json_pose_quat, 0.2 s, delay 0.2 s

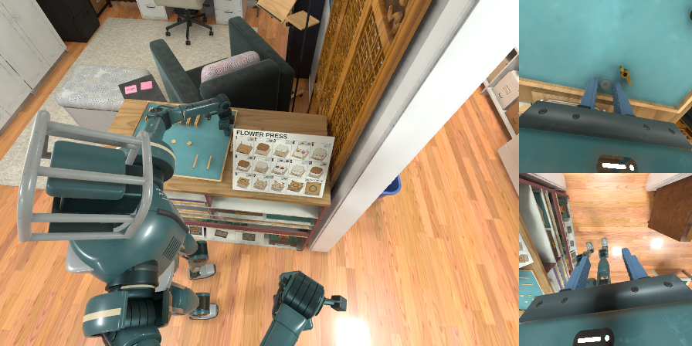R 421 -245 1243, 0 0 -100, -1 -100 0, 58. L 305 639 879, 0 0 -100, 27 96 0, 27. Base. Camera 330 -289 1952, 9 51 -85, 99 -15 1
{"right": {"position": [0.421, -0.245, 1.243], "rotation": [0.002, -1.000, 0.006, -0.002], "gripper": 0.058}, "left": {"position": [0.305, 0.639, 0.879], "rotation": [0.002, 0.136, 0.991, 0.001], "gripper": 0.027}, "base": [0.000, 0.000, 0.000]}

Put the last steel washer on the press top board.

{"left": {"position": [0.305, 0.640, 0.873], "rotation": [0.003, 0.136, 0.991, 0.002], "gripper": 0.020}}
